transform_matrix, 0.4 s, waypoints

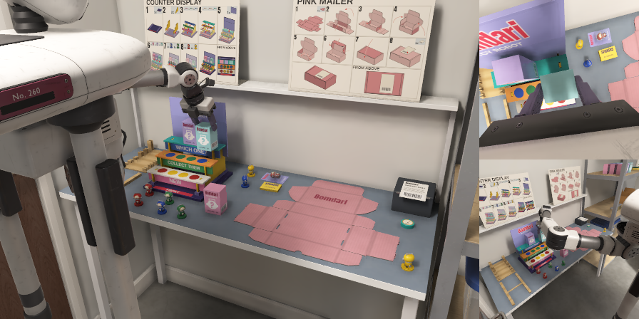R 848 106 244, 41 0 -91, 0 -100 0, 59. Base. Camera -312 -653 737, 80 43 -41, 46 -89 -4
matrix: 0.911 0.003 0.413 0.848 0.004 -1.000 -0.002 0.106 0.413 0.003 -0.911 0.244; gripper: 0.059
base: 0.000 0.000 0.000

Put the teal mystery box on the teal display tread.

matrix: 0.904 0.003 0.427 0.894 0.003 -1.000 0.001 0.124 0.427 0.000 -0.904 0.245; gripper: 0.057
